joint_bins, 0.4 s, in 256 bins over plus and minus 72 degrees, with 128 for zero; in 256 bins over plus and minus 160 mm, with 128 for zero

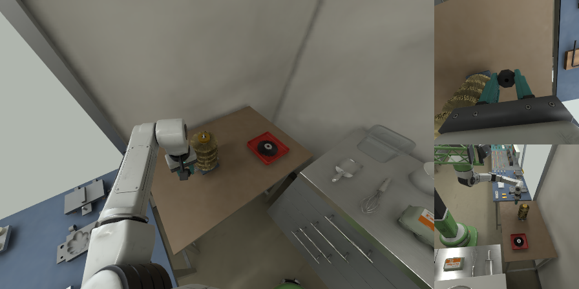R joints -61 66 89 86 -65 -89 -21, 814 114 138, 0 1 -100, 6 100 1, 34. Torso joints 582. Base. Head -31 50. Camera 508 155 649, 55 -33 -77, -52 -86 0

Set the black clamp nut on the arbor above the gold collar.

144 132 109 128 126 110 43 4 128 128 128 128 128 128
